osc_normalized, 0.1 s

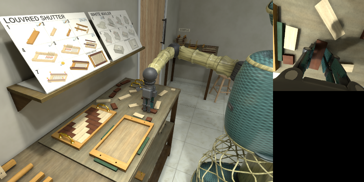R 651 -91 40, 1 -1 -100, -40 -92 0, 32. Camera 617 797 634, 11 -87 -47, -99 -13 0

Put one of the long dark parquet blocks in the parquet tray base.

[0.020, 0.046, 0.059, 0.000, 0.000, 0.000, 1.00]
